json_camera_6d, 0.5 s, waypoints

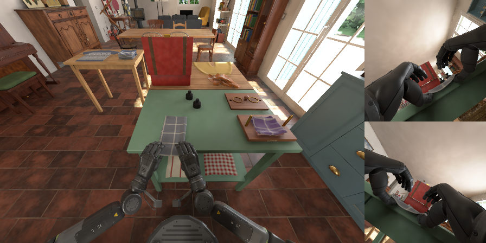R -15 137 574, -36 -37 85, -13 -89 -45, 45, tips 15 17 124, 21 77 125, 4 77 125, -13 77 121, -28 80 109. L -95 139 575, 37 -38 85, -13 88 45, 45, tips 15 -17 124, 21 -76 125, 4 -77 125, -13 -78 122, -27 -80 109. Base. Head 0 40. Camera 528, 0 -70 -71
{"right": {"position": [-0.015, 0.137, 0.574], "rotation": [-0.922, 0.276, -0.273, -0.133, -0.885, -0.446], "gripper": 0.045, "thumb": [0.015, 0.017, 0.124], "index": [0.021, 0.077, 0.125], "middle": [0.004, 0.077, 0.125], "ring": [-0.013, 0.077, 0.121], "little": [-0.028, 0.080, 0.109]}, "left": {"position": [-0.095, 0.139, 0.575], "rotation": [0.921, 0.275, -0.275, -0.128, 0.882, 0.453], "gripper": 0.045, "thumb": [0.015, -0.017, 0.124], "index": [0.021, -0.076, 0.125], "middle": [0.004, -0.077, 0.125], "ring": [-0.013, -0.078, 0.122], "little": [-0.027, -0.080, 0.109]}, "base": [0.000, 0.000, 0.000], "head": [-0.001, 0.699]}

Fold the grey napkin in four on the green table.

{"right": {"position": [-0.015, 0.141, 0.575], "rotation": [-0.922, 0.276, -0.272, -0.133, -0.885, -0.446], "gripper": 0.029, "thumb": [0.015, 0.024, 0.124], "index": [0.021, 0.067, 0.125], "middle": [0.004, 0.068, 0.125], "ring": [-0.013, 0.067, 0.121], "little": [-0.028, 0.068, 0.109]}, "left": {"position": [-0.096, 0.142, 0.576], "rotation": [0.921, 0.273, -0.278, -0.129, 0.887, 0.444], "gripper": 0.029, "thumb": [0.015, -0.024, 0.124], "index": [0.021, -0.067, 0.125], "middle": [0.004, -0.069, 0.125], "ring": [-0.013, -0.068, 0.122], "little": [-0.027, -0.073, 0.109]}, "base": [0.000, 0.000, 0.000], "head": [-0.001, 0.699]}
